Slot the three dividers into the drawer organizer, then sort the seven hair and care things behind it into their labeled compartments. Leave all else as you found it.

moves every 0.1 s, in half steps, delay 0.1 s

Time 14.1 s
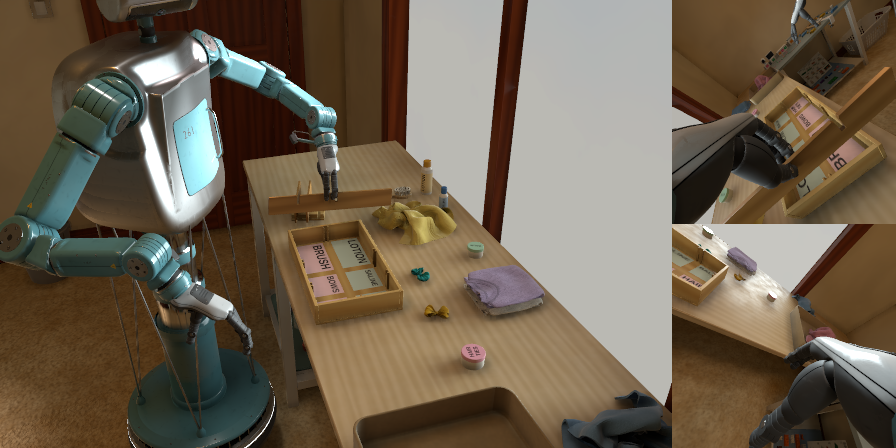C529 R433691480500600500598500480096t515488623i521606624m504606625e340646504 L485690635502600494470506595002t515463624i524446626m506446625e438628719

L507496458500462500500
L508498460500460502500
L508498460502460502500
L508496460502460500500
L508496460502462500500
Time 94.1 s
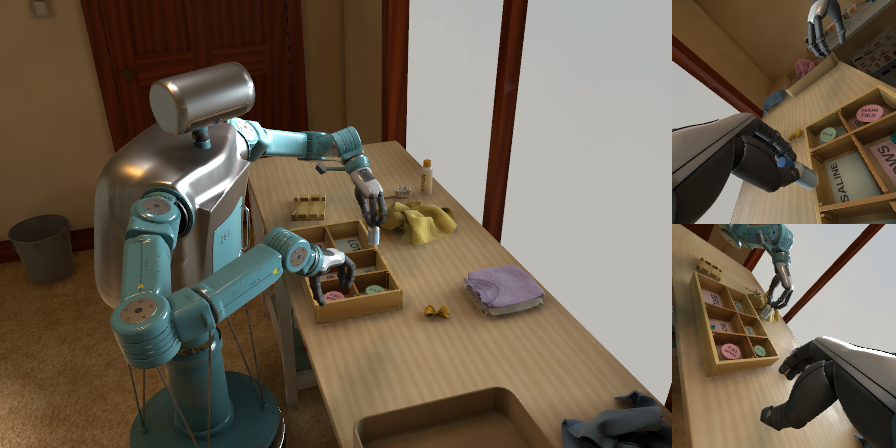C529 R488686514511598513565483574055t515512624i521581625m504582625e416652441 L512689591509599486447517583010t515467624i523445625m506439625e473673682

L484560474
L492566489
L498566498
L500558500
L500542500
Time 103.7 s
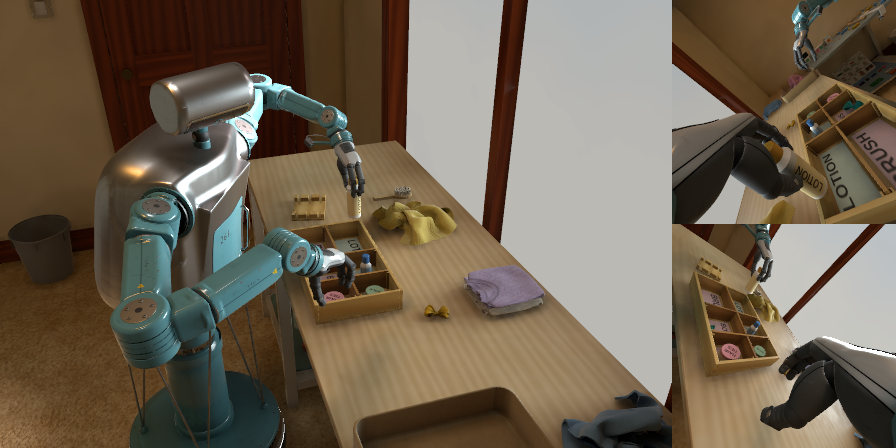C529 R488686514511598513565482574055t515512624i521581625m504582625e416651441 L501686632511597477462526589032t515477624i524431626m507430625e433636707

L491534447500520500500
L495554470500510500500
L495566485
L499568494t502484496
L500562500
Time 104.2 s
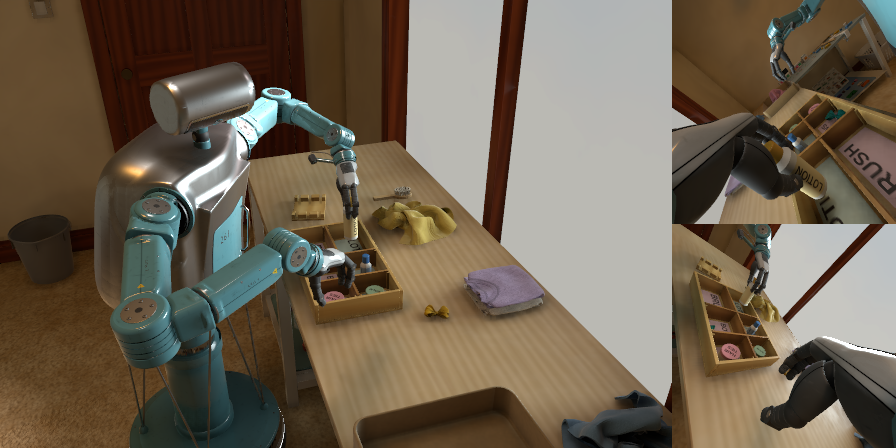C529 R488686514511598513565482574055t515512624i521581625m504582625e416651441 L499697619506597475477526594032t515477624i524431626m507430625e445646705

L500544502
L500526500t501488497i499506498m500505498
L500512500t500496499i500502499m500502499
Lt500501500i500499500m500499500
Lt500501500i500499500m500499500
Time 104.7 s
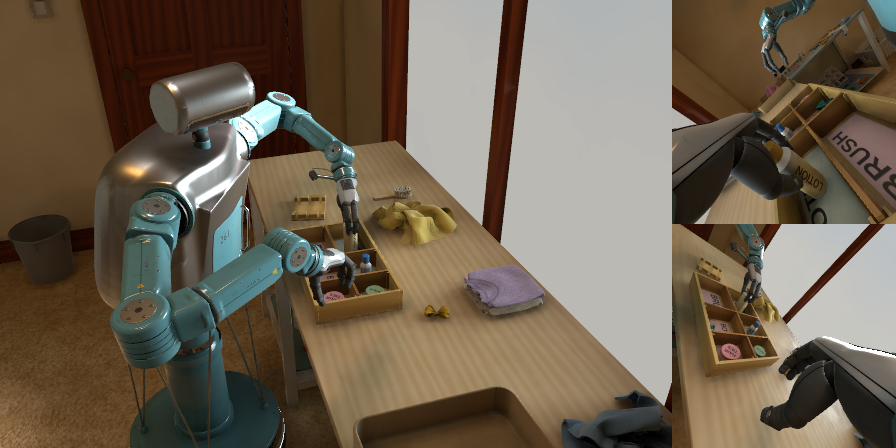C529 R488686514511598513565482574055t515512624i521581625m504582625e416651441 L499708619507597475477526594032t515477624i524431625m507429625e446649705

Lt500502500i500498500m500498500
Lt500502500i500498500m500498500
Lt500504500i500496500m500496500
Lt500503500
Lm500498500
hold
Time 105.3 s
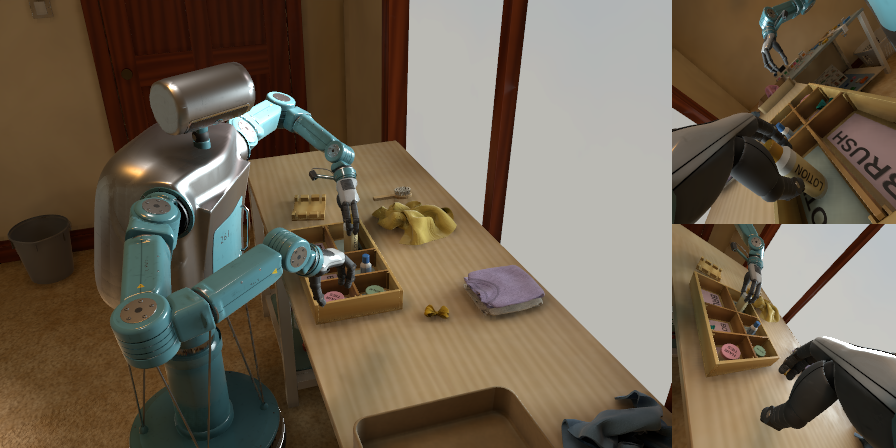C529 R488686514511598513565482574055t515512624i521581625m504582625e416651441 L499708619507597475477526594042t515482624i524426625m507424625e446649705

Li500499500m500501500
hold
Lt500499500
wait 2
L500476500
L500448500t500503500i499497500m500497500
L503420506
L510406511500498500500
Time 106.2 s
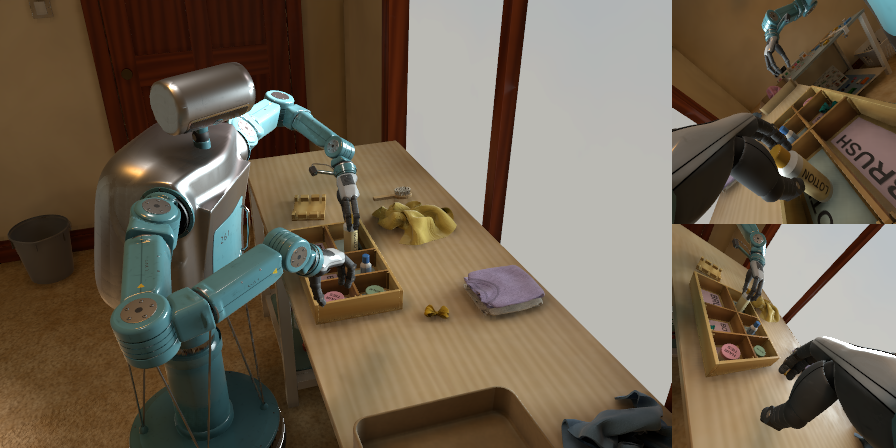C529 R488686514511598513565482574055t515512624i521581625m504582625e416651441 L499702619507597475477526594043t515482624i524424625m507424625e445647705

L515426516500486502500i500499500
L519460519500474502500
L522482521498466500500
L522492523498464498500
L525498526500462500500
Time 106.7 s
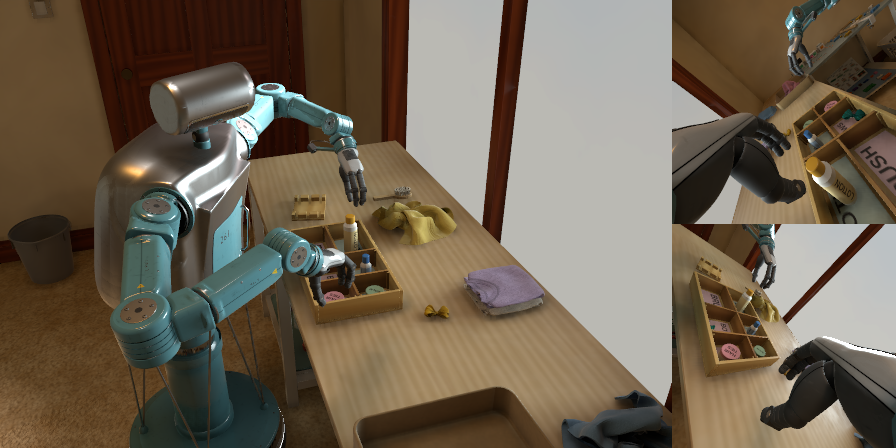C529 R488686514511598513565482574055t515512624i521581625m504582625e416651441 L503687623510597476462526589048t515484624i524422625m507422625e440641706

L527502528500462500500
L527504528500462500500
L527506530500462500500
L527506530500462500500
L527506530500460500500
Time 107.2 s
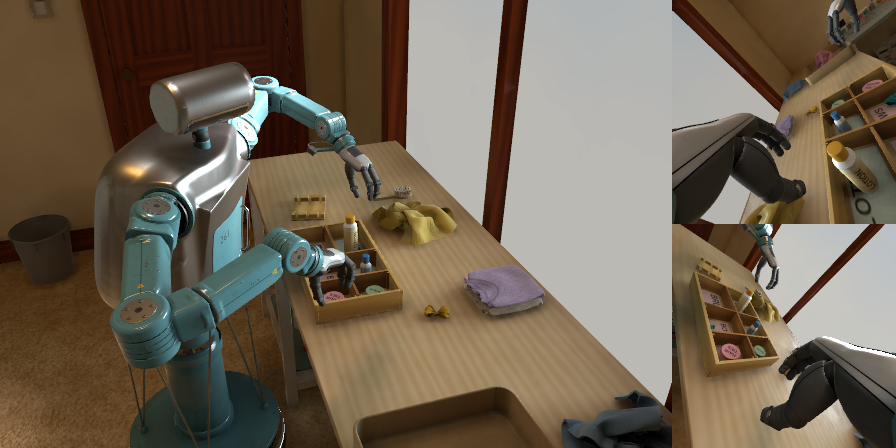C529 R488686514511598513565482574055t515512624i521581625m504582625e416651441 L511687631518597481434526570048t515484624i524422625m507422625e436636707

L527506530500460500500
L526504532500462500500
L524504533500462500500
L522506535500460500500
L522506535500460500500
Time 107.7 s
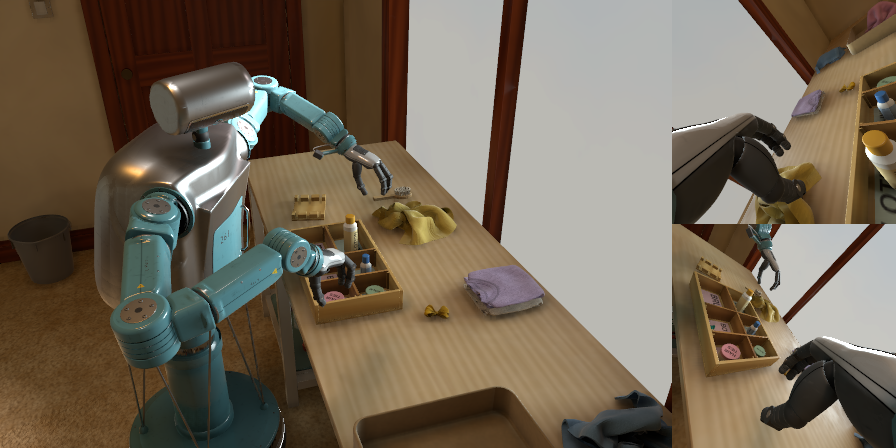C529 R488686514511598513565482574055t515512624i521581625m504582625e416651441 L518689639523597488413526542048t515484624i524422625m507422625e435636707

L520506535500462500500
L518506536502462500500
L518506536502462500500
L518504537500462500500
L516504538500462500500
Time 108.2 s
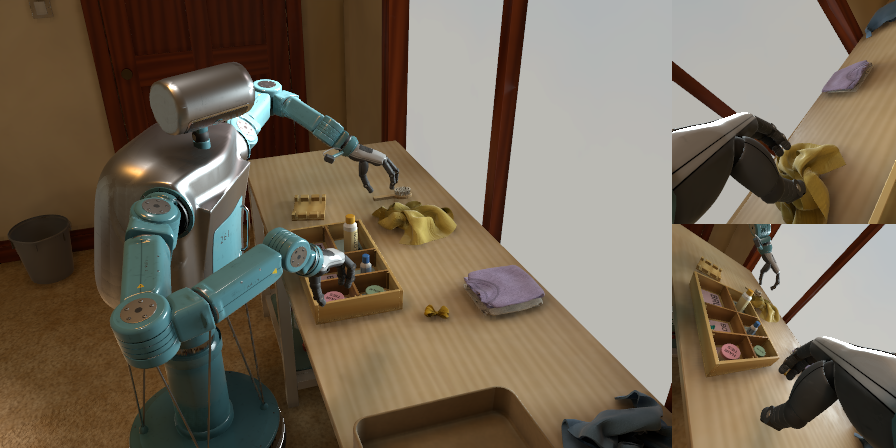C529 R488686514511598513565482574055t515512624i521581625m504582625e416651441 L523690649525597497404526509048t515484624i524422625m507422625e438639707

L516506538500462500500
L518506537500462500500
L518506537500462500500
L516506538496462503500
L516506536495462505500
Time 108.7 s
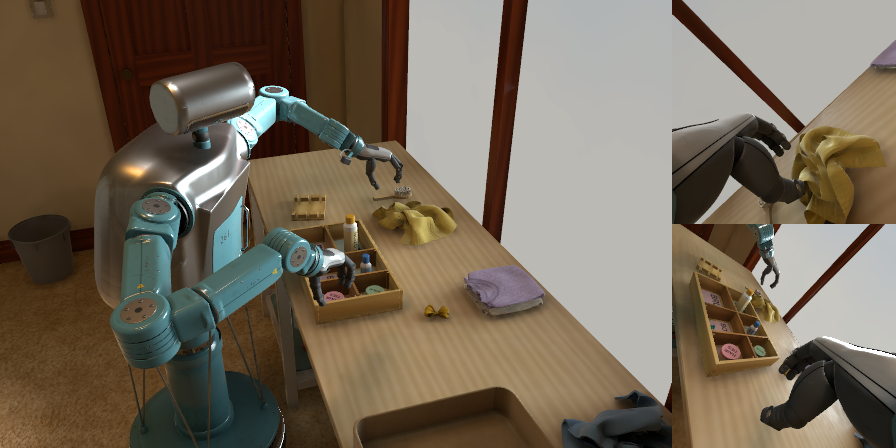C529 R488686514511598513565482574055t515512624i521581625m504582625e416651441 L528692660525597506407525475048t515484624i524422625m507422625e444644706

L518506537495462505500
L518506537494462503500
L516506538494462503500
L516506538494464503500
L517506540496464503500
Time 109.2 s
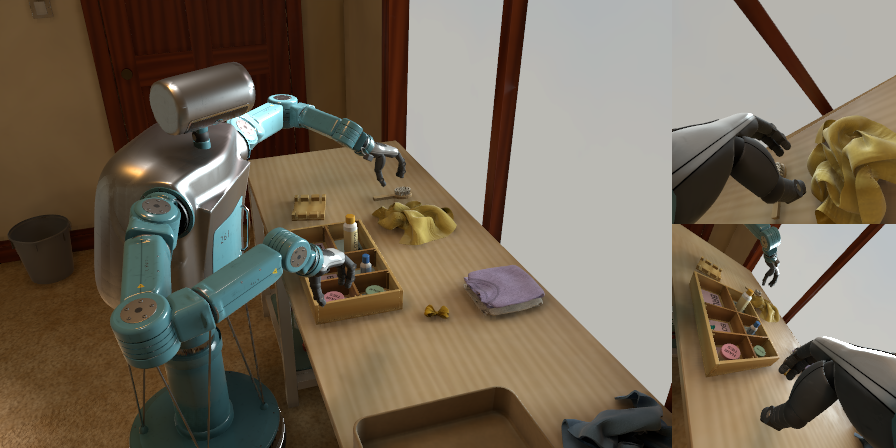C529 R488686514511598513565482574055t515512624i521581625m504582625e416651441 L532693670519598508421520442048t515484624i524422625m507422625e450650703

L515504540497462505500e528510487
L511504539495462505500e524512488
L511504539494462503500e522512488
L509508541494462503500
L509504541494462503500
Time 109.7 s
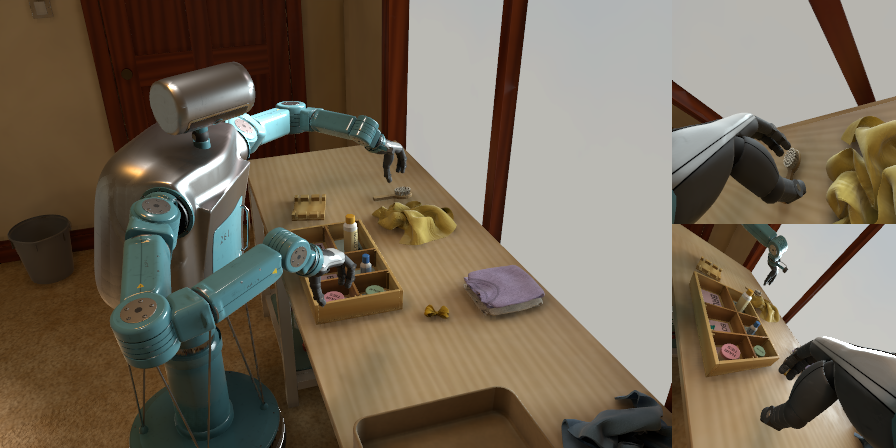C529 R488686514511598513565482574055t515512624i521581625m504582625e416651441 L536695681512599508445513418048t515484624i524422625m507422625e457654700

L505506542495464505500
L505506542495464505500
L503504542494462503500
L503504542494462503500
L503506544496464503500
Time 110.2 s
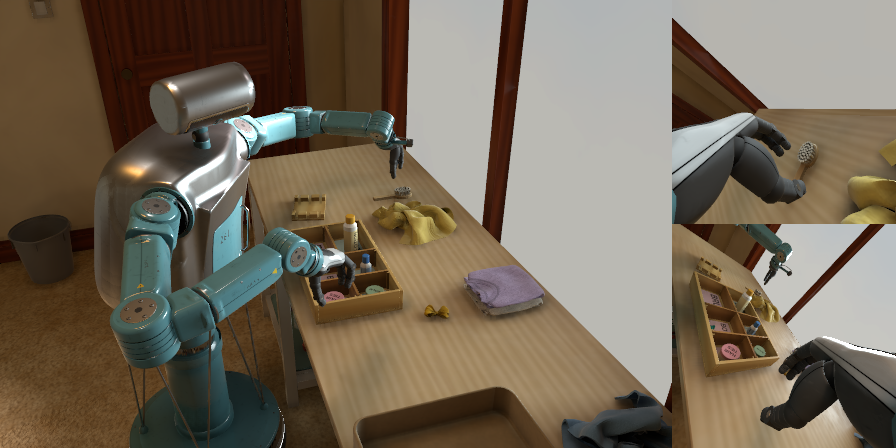C529 R488686514511598513565482574055t515512624i521581625m504582625e416651441 L537696692506600505476507403048t515484624i524422625m507422625e462657697

L503508542496464503500
L502508538495462505500
L502512534495462505500
L503514528494466503500
L501510516498478500500
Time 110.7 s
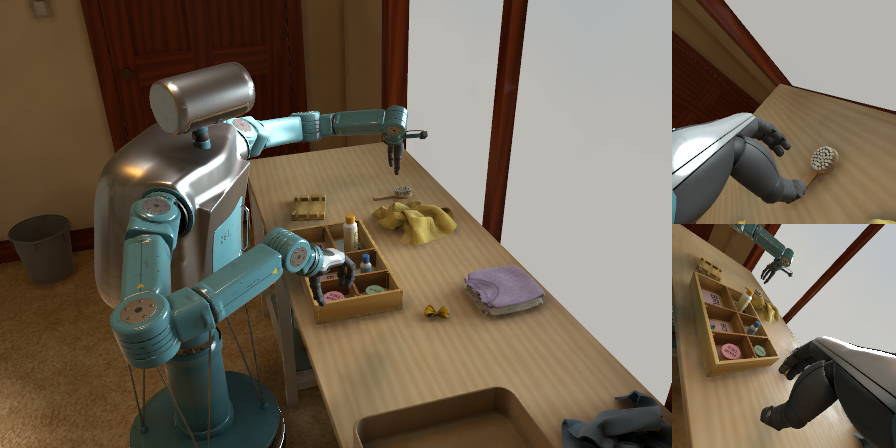C529 R488686514511598513565482574055t515512624i521581625m504582625e416651441 L538699702501600501511501401048t515484624i524422625m507422625e469659692

hold
L500500500
hold
L500504502
L502524510500498500500
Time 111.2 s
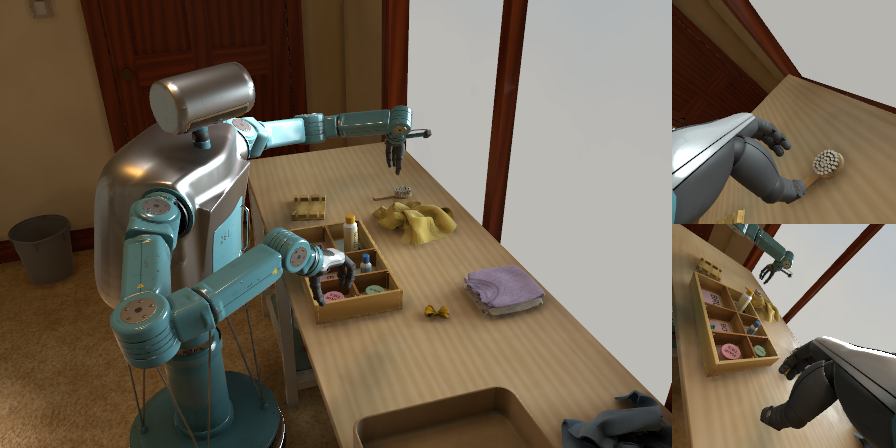C529 R488686514511598513565482574055t515512624i521581625m504582625e416651441 L538700704501600500520500402048t515484624i524422625m507422625e471660690

L501542518498496502500
L500542514
L501526504500500500500
L500512500
hold
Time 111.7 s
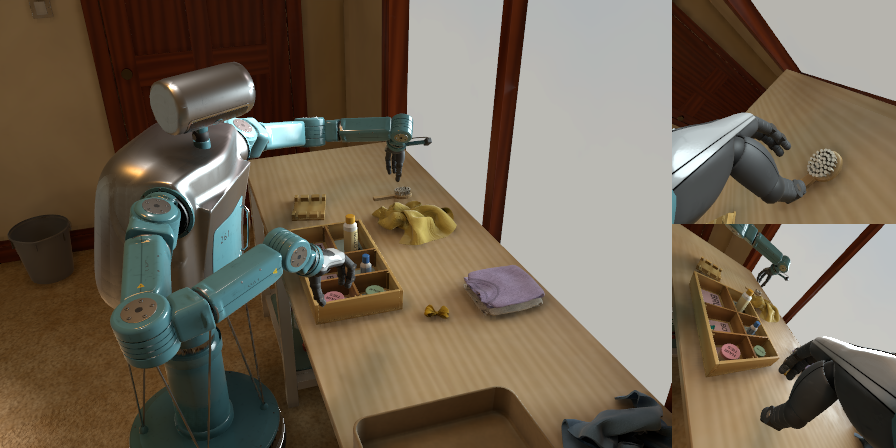C529 R488686514511598513565482574055t515512624i521581625m504582625e416651441 L538708707500600500522500402048t515484624i524422625m507422625e471662689

hold
hold
L513512504
L526528510500502500500
L530540511
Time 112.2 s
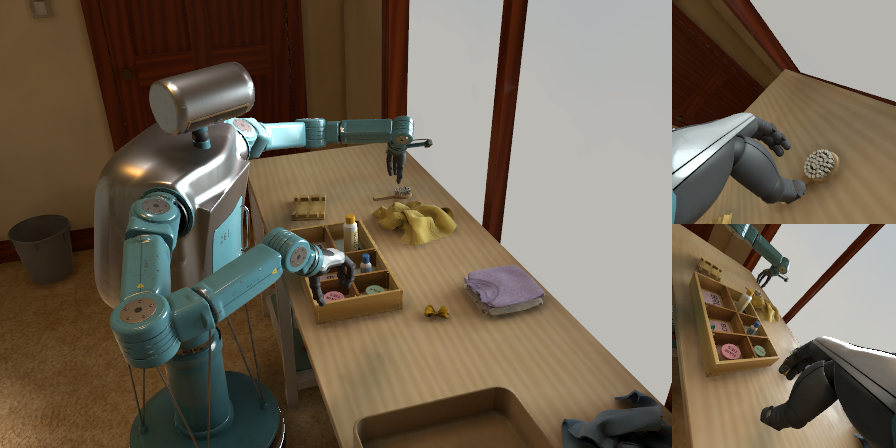C529 R488686514511598513565482574055t515512624i521581625m504582625e416651441 L540710708500600500522500402048t515484624i524422625m507422625e472663688

L526546510
L515548506
L505542503
L500530500
L500518500t500497500i500503500m500503500
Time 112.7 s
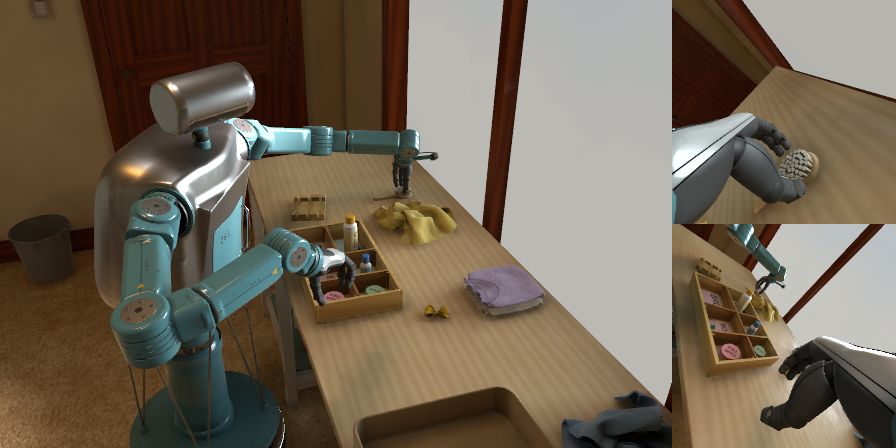C529 R488686514511598513565482574055t515512624i521581625m504582625e416651441 L544721710499600500521500402048t515484624i524422625m507422625e476667682

L500508500t500495500i500505500m500505500
L500504500
Lt500496500i500505500m500505500
Lt500496500i500505500m500505500
Lt500496500i500505500m500505500
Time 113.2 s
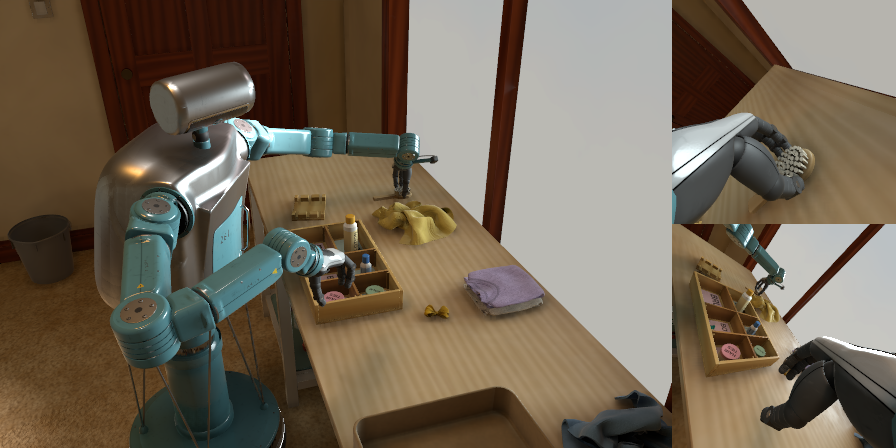C529 R488686514511598513565482574055t515512624i521581625m504582625e416651441 L544723709500600500521500402037t515480624i524427625m507428625e477668682

Lt500501500i501500500m500505500
Lt500497499i500501499m500501499
Lt501492499i500503499m500502499
L500496500t501489498i499504499
L500476500t501492499i499503500e497484509
L500450500i499504500m499504499
L500420500
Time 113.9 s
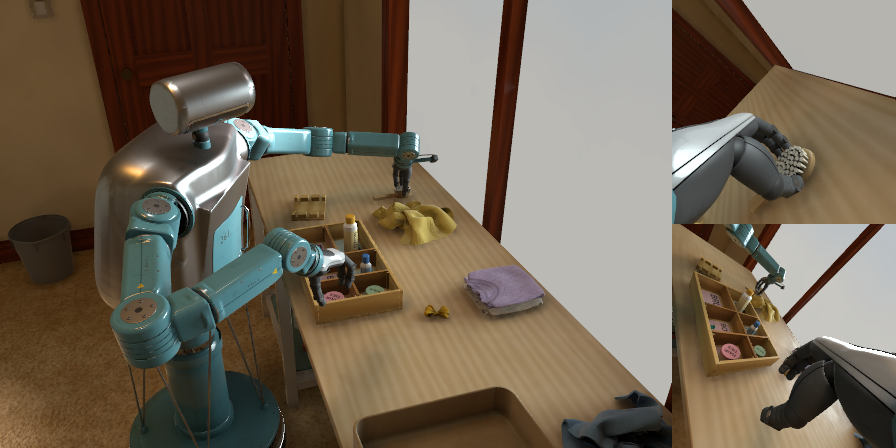C529 R488686514511598513565482574055t515512624i521581625m504582625e416651441 L544721709500600500521500402034t515478624i524429625m507429625e476666682

L500402500t500493499i500505499
L500406500t500492499
L500422500
L500448500t500490498
L500472500t501489498i499505499m500504499
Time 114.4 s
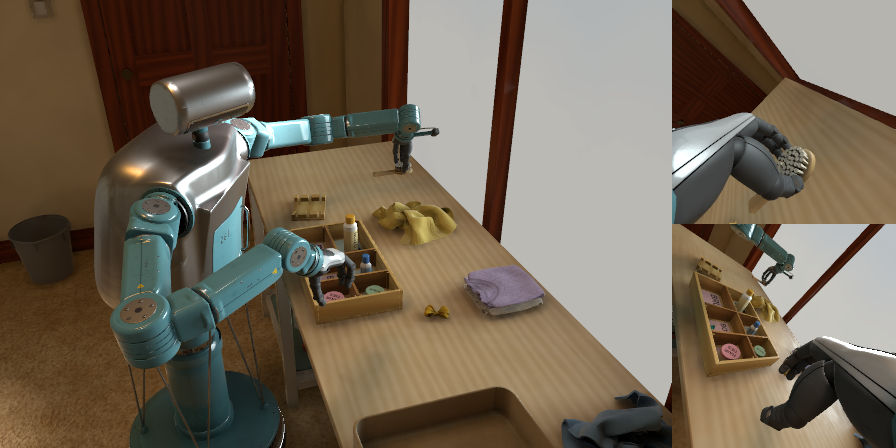C529 R488686514511598513565482574055t515512624i521581625m504582625e416651441 L544699709500600500521500402034t515479624i524430625m506430625e477658685

L500490500
Lt501490498
hold
hold
B499499503
B498494511
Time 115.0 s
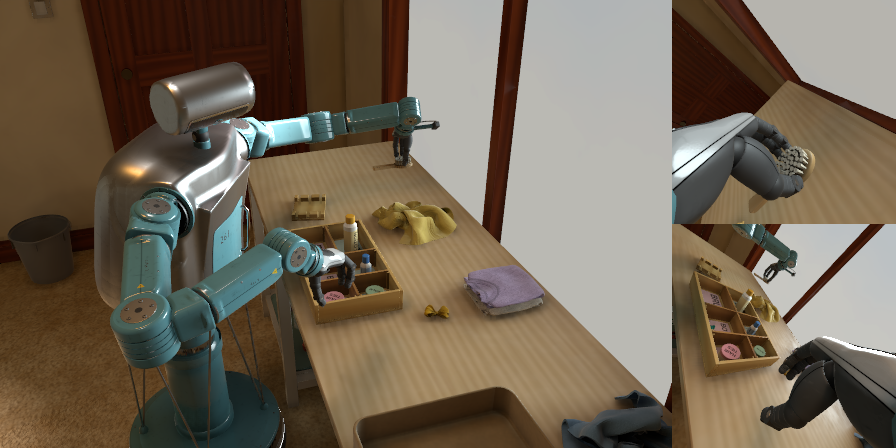C529 R488686514511598513565482574055t515512624i521581625m504582625e416651441 L544695710500600500521500402033t515478624i524429625m506430625e477657685

B497487522
B495480533
B494473544
B493468554
B493464561
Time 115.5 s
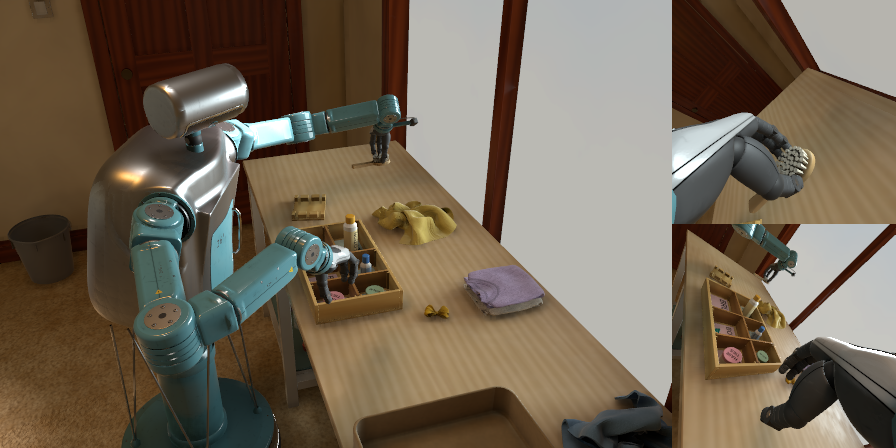C529 R491686517510598515555483582055t515512624i521581625m504582625e426651437 L523695718500600500533500406033t515478624i524429625m506430625e462657686

B492460567
B492457571
B491456574
B491455575
B492456574
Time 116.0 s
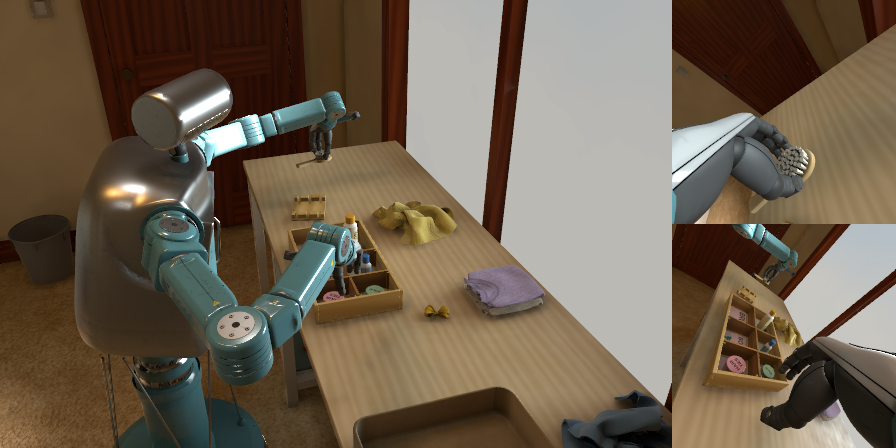C529 R496686526505598517531483593055t515512624i521581625m504582625e455651430 L472695728500600500557500418033t515478624i524429625m506430625e424657680

B492458571
B492461566
B493464560
B494469552
B495475543
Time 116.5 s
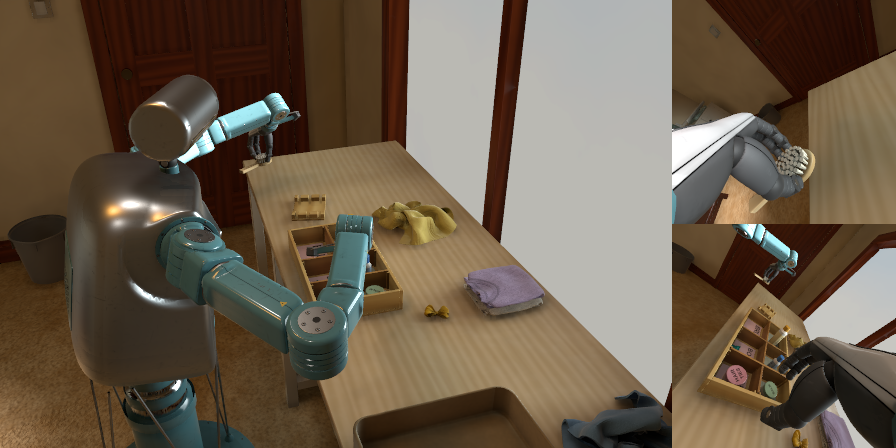C529 R499686535501598517506483598055t515512624i521581625m504582625e484651432 L424695723500600500576500436033t515478624i524429625m506430625e388657665

B496481533
B497487522
B498494510
hold
hold
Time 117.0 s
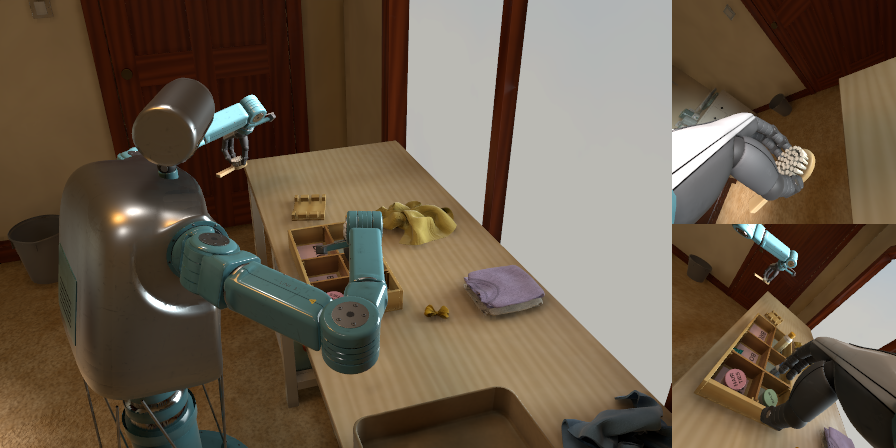C529 R500686538499598518497482598055t515512624i521581625m504582625e497651435 L407695719500600500582500443033t515478624i524429625m506430625e375657655

hold
hold
hold
hold
L510500484500508500500
L522500464500518500500
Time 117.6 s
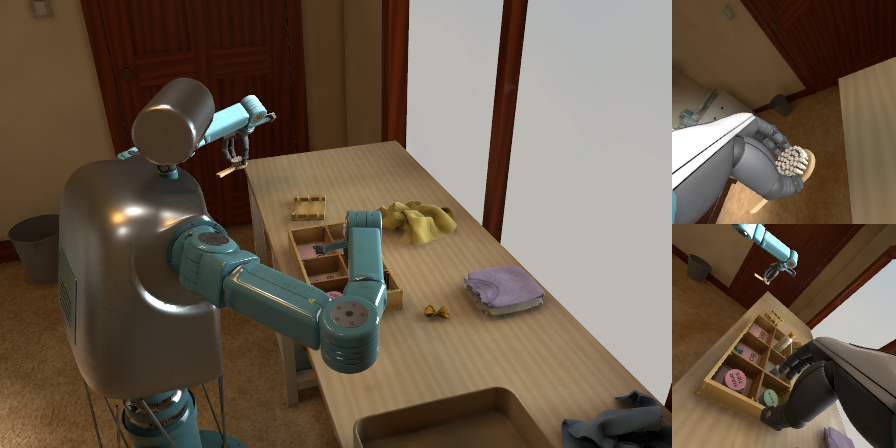C529 R500686538499598518497482598055t515512624i521581625m504582625e496651435 L408695719500600500582500442033t515478624i524429625m506430625e375657656

L533500444500528500500
L539498431500534500500
L544498424498536500500
L546500421498538500500
L546500421498538500500
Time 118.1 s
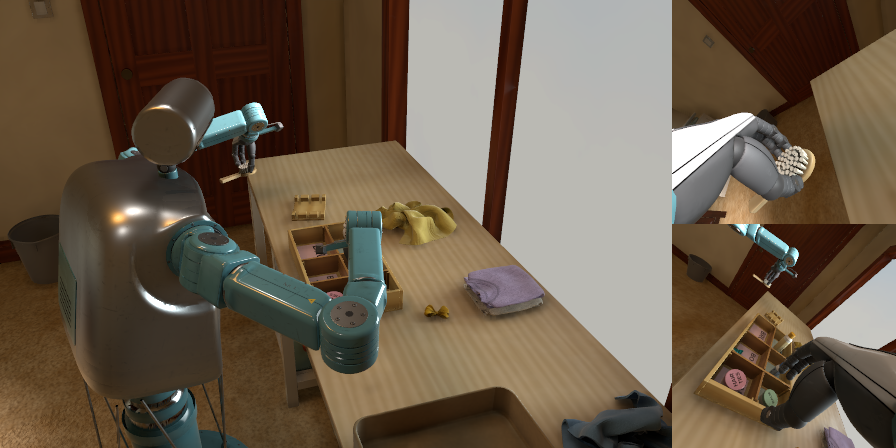C529 R500686538499598518497482598055t515512624i521581625m504582625e496651435 L418695702500600500562500422033t515478624i524429625m506430625e367659655

L546498421498538500500e492500499
L546498423498538498500e498498500
L546500423498538498500e504502499
L546500423500538500500
L546500421500538500500
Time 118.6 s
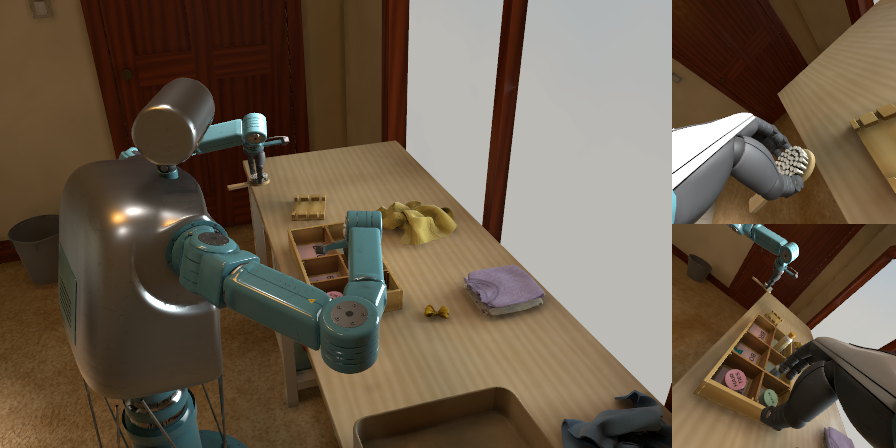C529 R500686538499598518497482598055t515512624i521581625m504582625e496651435 L430695681500600500531500405033t515478624i524429625m506430625e365660655

L546500421498538500500
L546498423498538500500e523496502
L546498423498538500500e527492504
L546498423498536500500e531492503
L548500423498538498500e535492500
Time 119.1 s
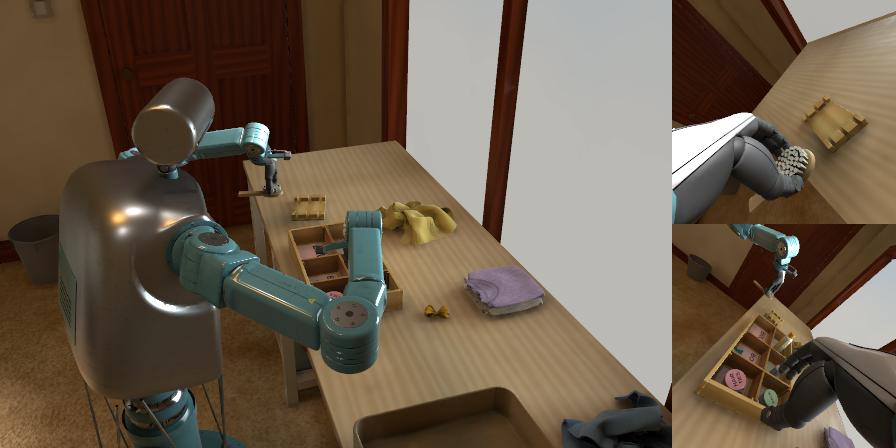C529 R500687538499598517497483598055t515512624i521581625m504582625e496652435 L442695660499600500496500400033t515478624i524429625m506430625e371661655

L546498423500538498500t500490498i499506499m501505498e536498498
L544500424500538500500e542496497
L546500423500538500500e544492497
L546498423498538500500e548496494
L546498423498538500500e549502492
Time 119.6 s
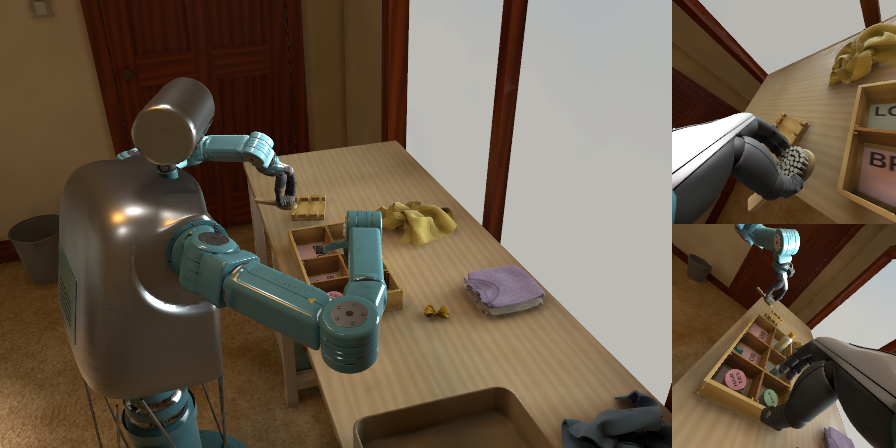C529 R500686538499598517497482598055t515512624i521581625m504582625e496651435 L454695639500600500461500408033t514478624i524430625m507430625e382659654

L546500423500538500500e551504489
L546500423500538498500
L546498423500538498500
L544500424498538500500
L543504428498538500500
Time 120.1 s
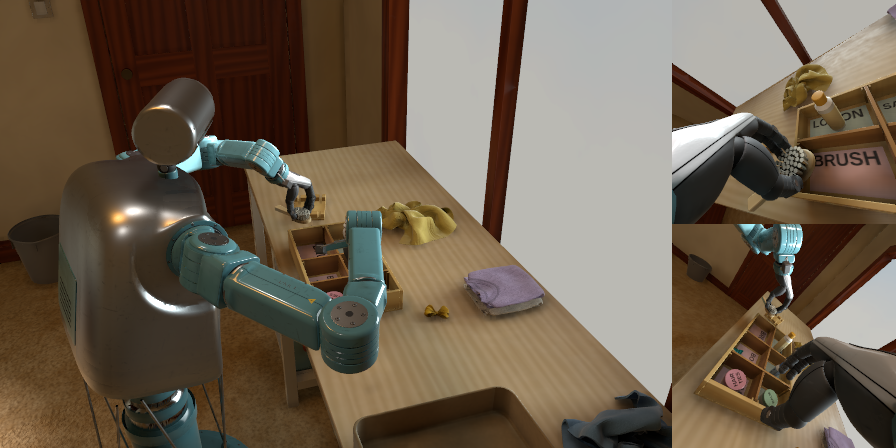C529 R500686538499598517497483598055t515512624i521581625m504582625e496651435 L466694618500600500431500427033t514478624i524430625m507430625e396661651

L540512435500534500500
L528530451500524500500
L517544469500512498500
L508540487500504498500e501514496
L501526496
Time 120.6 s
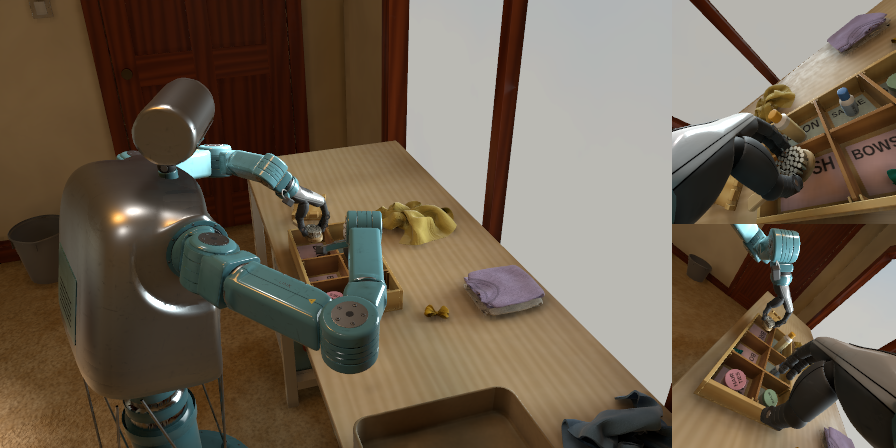C529 R500686538499598517497482598055t515512624i521581625m504582625e496651435 L474701605500600500417500444033t514478624i524430625m507430625e405665646

L500510500
L500504500
hold
hold
L500518502
L498536502
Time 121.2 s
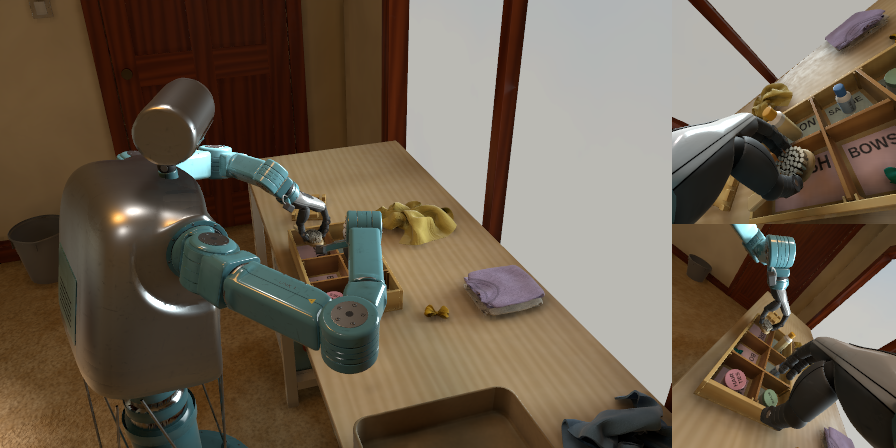C529 R500686538499598518497482598055t515512624i521581625m504582625e496652435 L474704605500600500417500444033t514478624i524430625m507430625e405666645

L498548502
L498552500t502490498m499504499
L500552500
L500546500
L500534500
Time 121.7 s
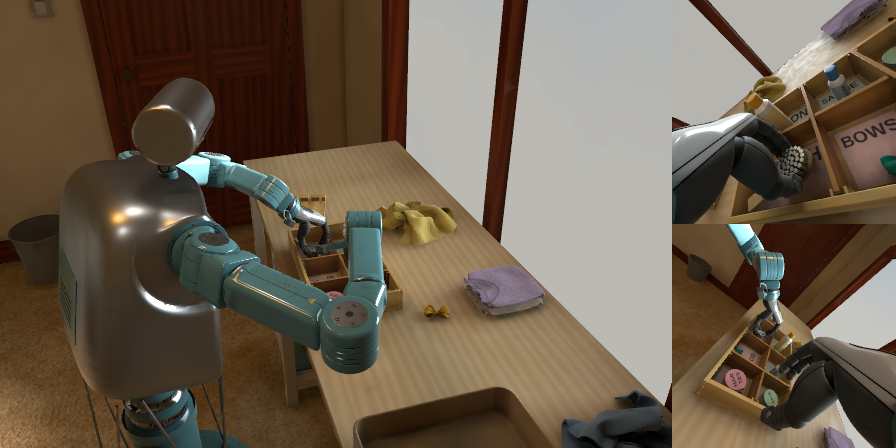C529 R500686538499598518497482598055t515512624i521581625m504582625e496652435 L474716605500600500417500444033t515478624i524430625m506430625e403672644

L500522500t501493499i500504499m500503499
L500510500t500498500i500501500m500501500
Lt500501500i500499500m500499500
Lt500501500i500499500
Lt500502500i500498500m500498500
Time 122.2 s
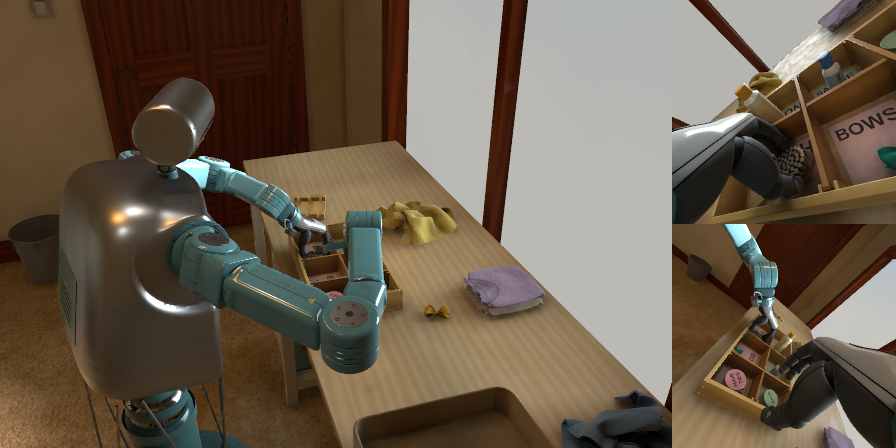C529 R500686538499598518497482598055t515512624i521581625m504582625e496652435 L474721605500600500417500444036t515480624i524428626m506429625e402675644

Lt500502500i500497500m500497500
L500500500t500503500i500497500m500497500
Lt500502500i500497500m500497500
Lt500501500m500498500
hold
hold
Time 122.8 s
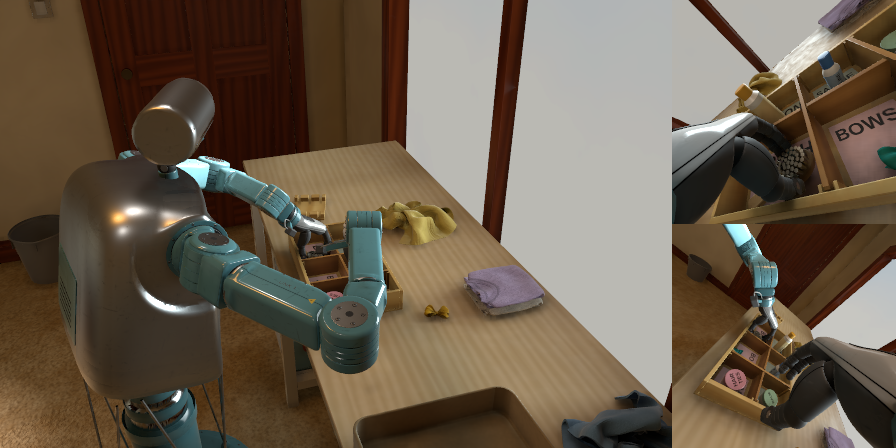C529 R500686538499598518497482598055t515512624i521581625m504582625e496652435 L474721605500600500417500444043t515482624i524424626m506425625e402675644

hold
R523506504t500506500i500495500m501495500 L500478500
R550512508 L500452500e508472509
R579518511i500495500m500495500 L499428504
R597524512t500504500i500495500m500495500 L495414509500504500500
R608526514500502500500t500504500m500495500 L490422516501516496500
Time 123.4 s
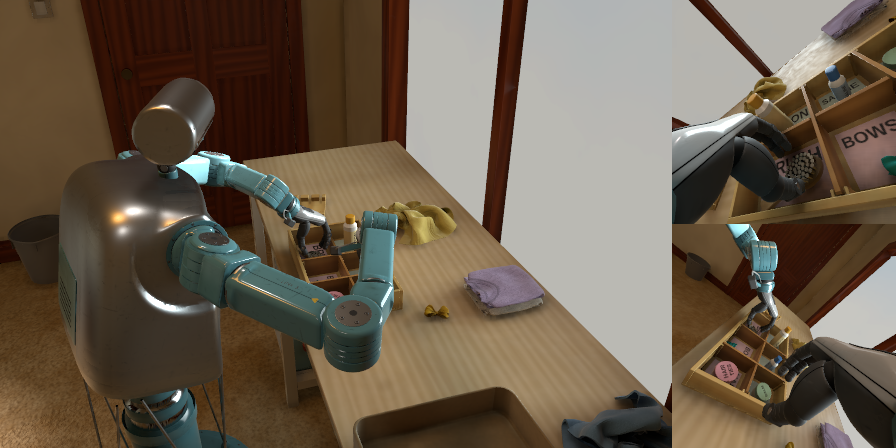C529 R509689539499598517497483598045t515517625i521576625m504577625e498653438 L474712606500600500417501444043t515482624i524424626m506425625e403670645

R608526514t500502500i500498500m500499500 L486442523503528491500
R608526514500502498500t501506499i500496499m500498499 L481452530504532489500
R608526516t500501500i500499500m500499500 L481454532504534487500
R606530515t500505499i500496499m500497499e523512567 L481456532504534487500
R600536514t500499500i500501500m500500501e520510570 L481458532504532489500
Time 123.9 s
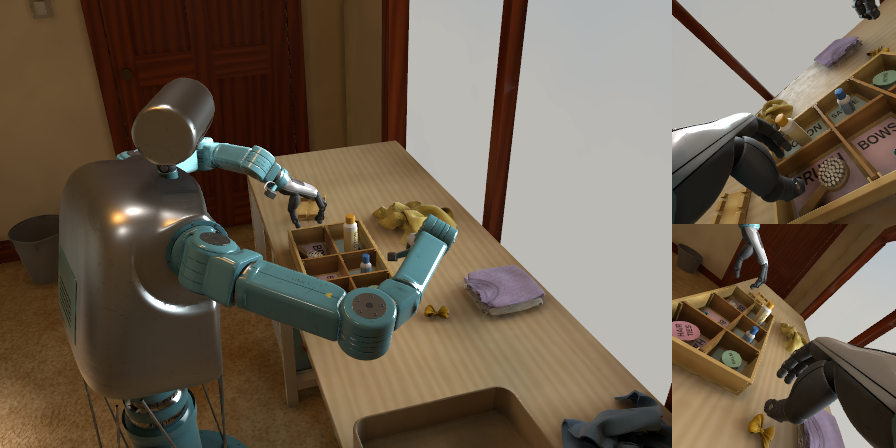C529 R538696543498598517498482598035t515522624i521571625m504573625e504659451 L470695612509600502407509465043t515482624i524424626m506425625e390661652

R573548510 L484464527503526491500
R541556505 L488472522503520493500
R518546501500502498500 L492480513501514496500
R506528501m500500499 L495490507500508498500
hold
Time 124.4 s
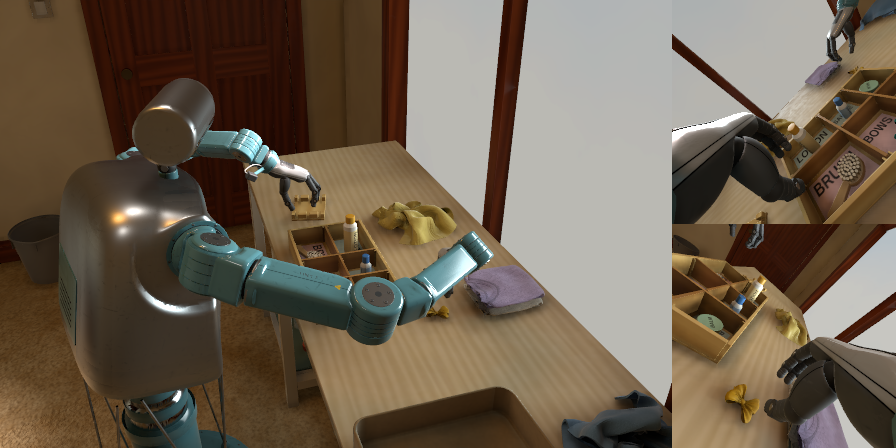C529 R554708545499598518498482598036t515522624i521572625m504573626e507663465 L467687618517599502402517487043t515482624i524424626m506425625e376656656

R500504500 L500500502
hold
hold
R496506501500506500500
R490514500500514500500
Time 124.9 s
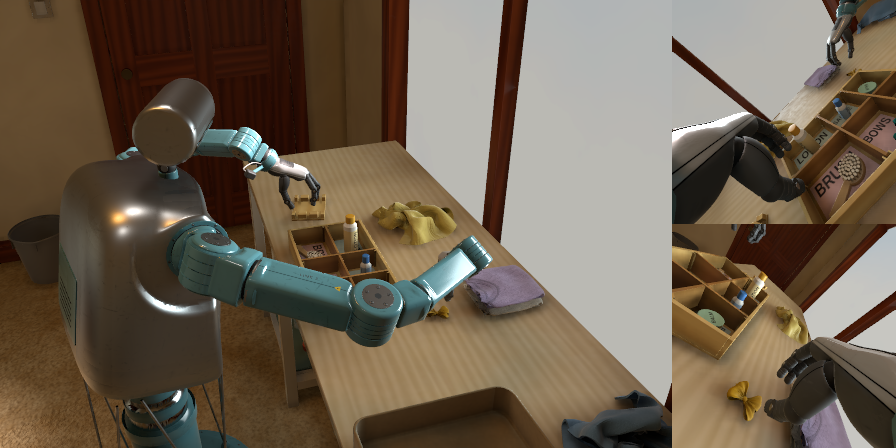C529 R554710545500598517499482598036t515522624i521572625m504573625e507664465 L467686619517599502402517488043t515482624i524424626m506425625e375656656

R484524499500522500500
R480532499500526500500
R482536501500520500500
R486540500500512500500
R494540501
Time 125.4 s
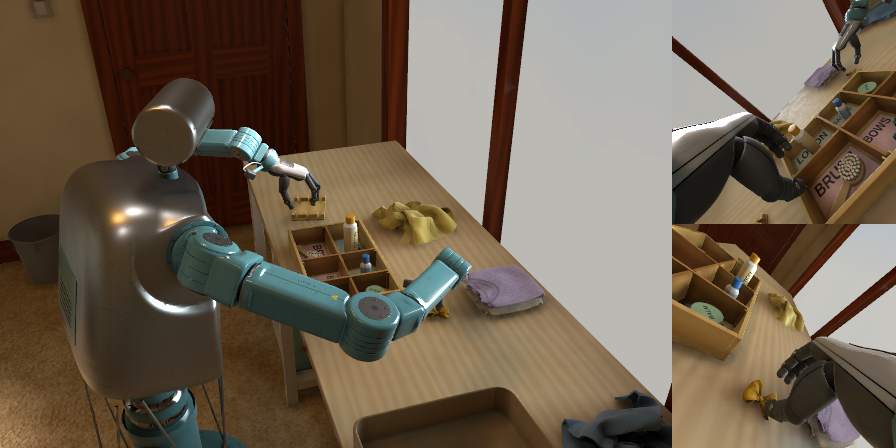C529 R550717545503598517517483597036t515522624i521572625m504573625e505666458 L467686619517599502402517488043t515482624i524424626m506425625e375656656

R498540500500502500500
R500530500
R500518500t500502500i500499500m500498500e501502504
R500508500t500504500i500497500m500496500
R500504500
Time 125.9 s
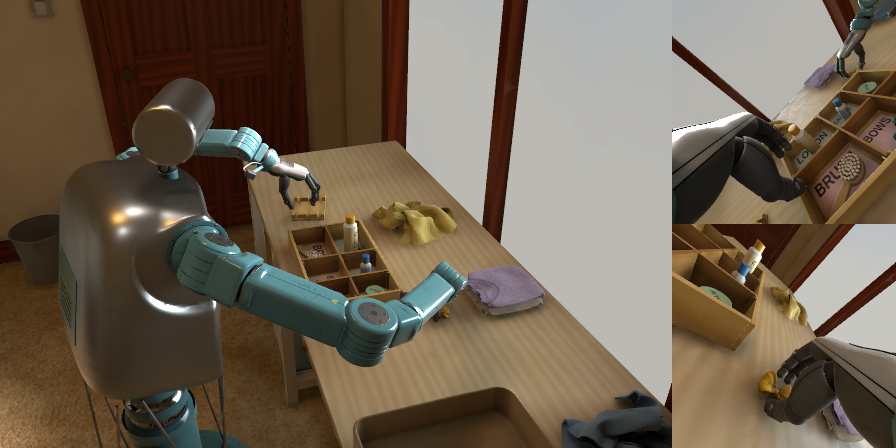C529 R550725545503598517518483597035t515522624i521571625m504572625e504669458 L467686619517599502402517488043t515482624i524424626m506425625e375656656

Rt500504500i500497500m500496500
R500504500t500503500i500497500m500496500
Rt500503500i500497500m500496500
Rt500503500i500497500m500496500
R500504502t500503500i500497500m500496500
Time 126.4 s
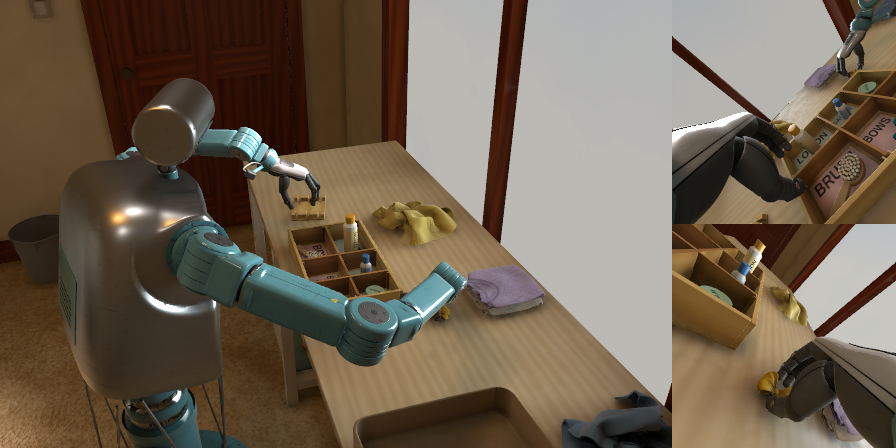C529 R550725545503599517518483597025t515526624i521566625m504565625e504669458 L467686619517599502402517488043t515482624i524424626m506425625e375656656

Rt500504500i500497500m500496500
Ri500497500m500496500
Rt500504500i500497500m500496500
Rt499499500i500496500m500501500
Rt500501500i500501500m500499500
Rt500506498i500499499m500498499
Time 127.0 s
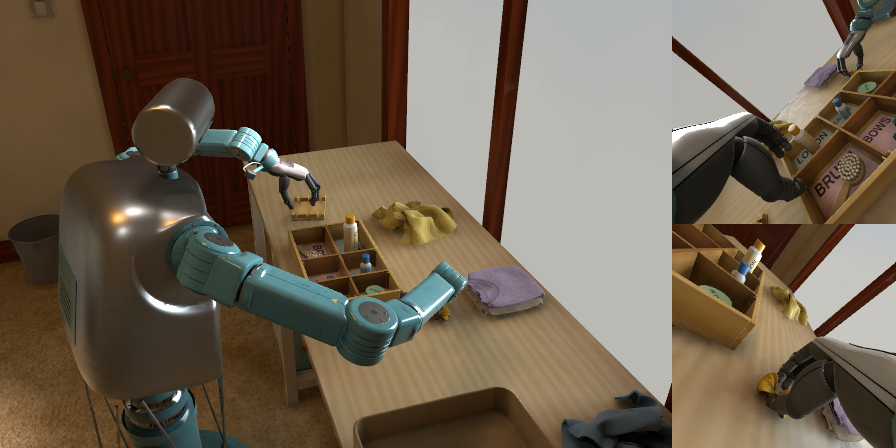C529 R550725546503598517518483597018t516529624i521562625m504561625e504669458 L467686619517599502402517488043t515482624i524424626m506425625e375656656

Rt500510498i500497499m500496499
Rt501512497i500494498m500496498
R500502500
Ri500493498m500495498
R500498500
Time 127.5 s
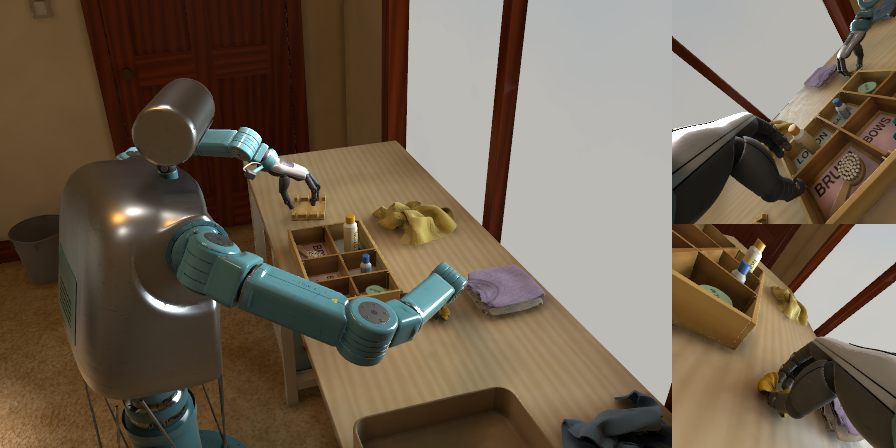C529 R550725545503599517518483597015t516531624i521562625m504561625e504669458 L467686619517599502402517488043t515482624i524424626m506425625e375656656

R500476500i500494499
R496450503t500508498i500496499m500496499
R481426509t500507498i500497499m500497499
R463416520
R435436535500498500500
